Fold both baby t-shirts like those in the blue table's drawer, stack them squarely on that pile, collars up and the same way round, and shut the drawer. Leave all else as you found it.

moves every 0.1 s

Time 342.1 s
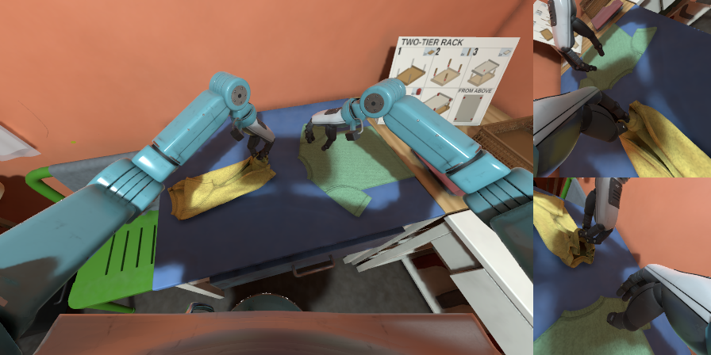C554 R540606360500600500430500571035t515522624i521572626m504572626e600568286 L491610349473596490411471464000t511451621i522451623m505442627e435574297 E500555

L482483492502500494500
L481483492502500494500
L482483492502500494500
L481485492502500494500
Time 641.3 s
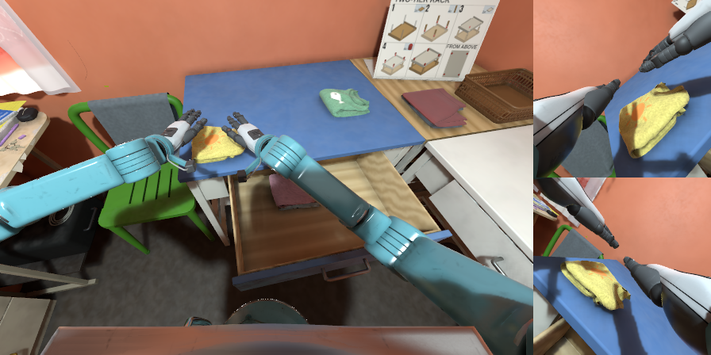C554 R482605352473590535464457583029t556603574i526642600m504653602e562594276 L448603353510591540500540408030t555396574i527356597m504347602e383567269 E500555

R491518513512505495500t500501500i500502497 L500524509512497508500e512520500
R492518509509504496500 L500523507510498507500
R496518504 L500520503
R500517501 L500518500
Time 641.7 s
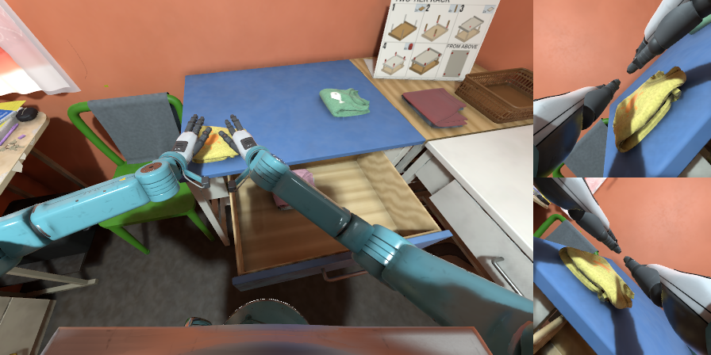C554 R479612356480586547466449579028t556604574i526641600m504653602e557596273 L448612356501586551499551414030t555396574i527356597m504347602e387574268 E500555

R500517500501500500500 L500518500
R500518500 L501519500
R500519500 L500518500
R500518500 L499518500
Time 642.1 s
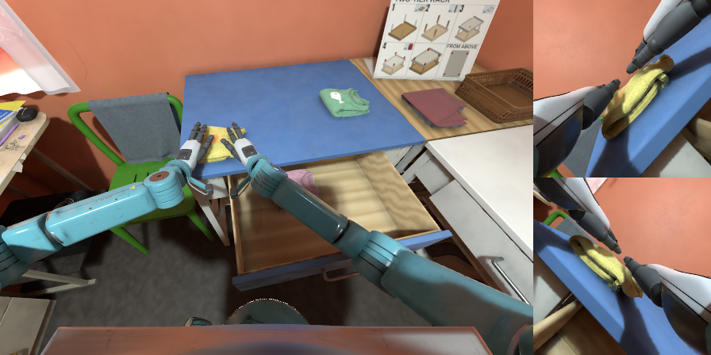C554 R480620356480586547466449579028t556604574i526641600m504653602e556598271 L448620356501586551499551414030t555396574i527356597m504347602e389577267 E500555

R500518500 L500518500
R500514500 L500514500
R501508500 L500507500
hold
